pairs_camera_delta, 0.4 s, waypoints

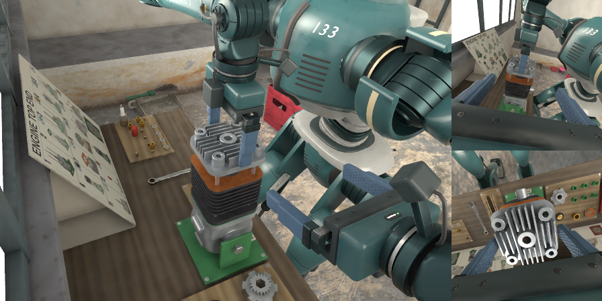R 5 -21 589, -7 78 63, 46 59 -67, 107. L 111 45 422, -46 -36 81, 89 -24 39, 110. Base. Camera 1366, 6 -77 -63

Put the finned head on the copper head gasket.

R: position x=-1 y=+8 z=+7 grip=-9 | L: position x=+0 y=+0 z=+0 rotation rx=-0.1 ry=+0.0 rz=+0.0 | base forward=+0 left=+0 turn_left=+0.0
